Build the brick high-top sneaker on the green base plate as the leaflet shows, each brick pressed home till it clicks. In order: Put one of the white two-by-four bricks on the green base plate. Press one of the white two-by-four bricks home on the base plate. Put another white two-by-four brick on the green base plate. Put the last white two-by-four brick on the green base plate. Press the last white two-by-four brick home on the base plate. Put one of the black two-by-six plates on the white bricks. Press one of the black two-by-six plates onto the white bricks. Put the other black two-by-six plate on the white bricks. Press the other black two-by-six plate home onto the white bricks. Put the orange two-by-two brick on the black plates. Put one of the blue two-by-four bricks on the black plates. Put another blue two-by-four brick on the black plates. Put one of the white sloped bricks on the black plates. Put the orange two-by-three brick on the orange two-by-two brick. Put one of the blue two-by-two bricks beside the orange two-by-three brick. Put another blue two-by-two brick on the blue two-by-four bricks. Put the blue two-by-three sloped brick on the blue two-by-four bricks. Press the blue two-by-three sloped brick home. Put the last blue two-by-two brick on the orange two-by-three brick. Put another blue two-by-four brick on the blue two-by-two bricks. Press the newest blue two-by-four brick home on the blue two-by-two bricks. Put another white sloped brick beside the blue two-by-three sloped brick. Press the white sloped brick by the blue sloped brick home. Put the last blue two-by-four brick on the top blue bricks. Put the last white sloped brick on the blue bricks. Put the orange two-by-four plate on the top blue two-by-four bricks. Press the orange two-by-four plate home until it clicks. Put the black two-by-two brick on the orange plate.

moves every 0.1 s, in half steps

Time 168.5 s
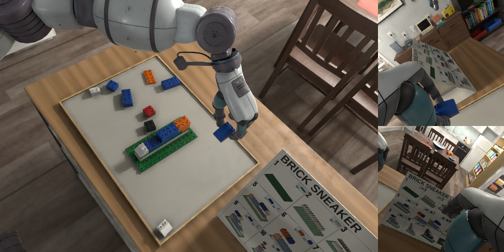C559 R554623246499600500582501557119t521486652i530630654m506630655e505648154 L541656340503600498436503576012t522464653i523419654m509445579e420614385

L389552524499502502500
L391560525499502502500e404522577
L394564524e405524568
L395566523498502503500e409524559
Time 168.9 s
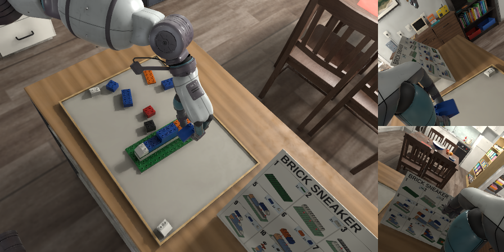C559 R554623246499600500582501557119t521486652i530630654m506630655e505648154 L518668345503600498436503577012t522464653i523419654m509445579e398618402

L399568520e408528553
L407568519499502502500e415532546
L417564518e424528537
L437548515
